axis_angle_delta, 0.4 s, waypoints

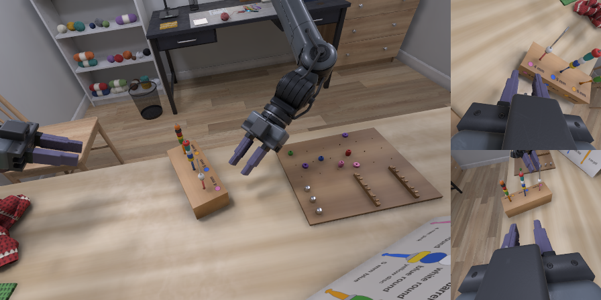R 210 -225 191, 6 85 -52, 100 -7 0, 30. L 299 117 98, 27 -75 -61, -88 -45 16, 29. Base. Camera 648 17 512, -70 14 -70, 29 95 -10

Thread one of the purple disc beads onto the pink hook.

right position: 0.0 0.0 0.0
left position: 0.1 5.1 -1.3; rotation: 0.38 0.53 0.76 24.9
base: 0.0 0.0 0.0
